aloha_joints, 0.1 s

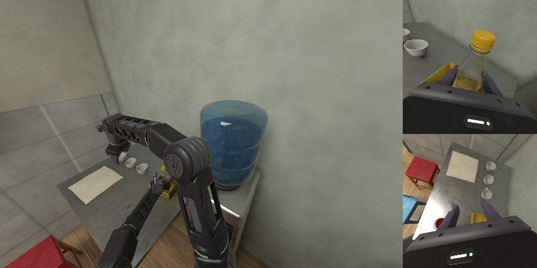R joints -18 18 -20 79 -20 53 152, 660 -297 396, 52 -8 -85, 42 -84 33, 61. L joints -46 98 2 33 32 4 129, 577 -490 116, 46 -76 -46, -86 -52 1, 63. Torso joints 518. Camera 23 -78 832, 48 -72 -50, -84 -55 0
[-0.805, 1.709, 0.040, 0.571, 0.567, 0.065, 2.247, 0.57, -0.323, 0.314, -0.355, 1.376, -0.349, 0.922, 2.650, 0.55, 0.518]

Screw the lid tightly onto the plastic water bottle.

[-0.803, 1.723, 0.043, 0.555, 0.567, 0.065, 2.244, 0.48, -0.322, 0.315, -0.355, 1.376, -0.348, 0.922, 2.649, 0.55, 0.518]
